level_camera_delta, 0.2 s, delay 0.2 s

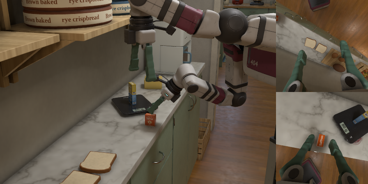R 57 537 1279, -61 76 24, 37 0 93, 45. L 6 264 887, 0 100 0, 41 0 -91, 100. Camera 1505, -1 34 94, 100 2 0

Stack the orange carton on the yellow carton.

R486545507500499500486 L500500500
